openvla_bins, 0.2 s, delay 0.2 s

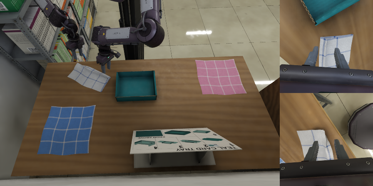R -424 -255 1040, -10 65 75, 49 -63 60, 40. L -217 -153 980, -10 65 75, -49 62 -61, 41. Base. Camera 871, -2 -47 -88

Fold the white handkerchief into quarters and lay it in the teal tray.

128 127 128 128 128 128 93 128 127 128 128 128 128 94 128 128 128
